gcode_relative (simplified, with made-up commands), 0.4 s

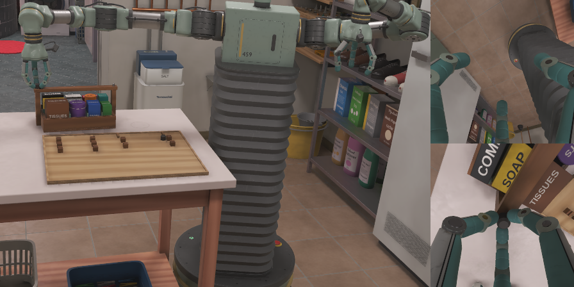R 245 -792 1037, 0 4 -100, 93 37 1, 15, tips 0 -14 146, 14 8 147, -14 8 147. L 368 285 1215, 0 0 -100, 34 -94 0, 92, tips 0 53 146, 47 -27 147, -46 -27 147. Base. Camera 2229 -214 1648, -93 3 -37, 0 100 8

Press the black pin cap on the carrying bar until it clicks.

T1 G91 G1 X0.4 Y5.1 Z15.9 A0.0 B0.0 C1.0 S20.8
T1 M100 (thumb) 0.0 -5.4 1.4
T1 M100 (index) 9.2 4.9 2.9
T1 M100 (middle) -8.0 4.6 3.0
T2 G91 G1 X0.0 Y0.0 Z0.0 A0.0 B0.0 C0.0 S91.6
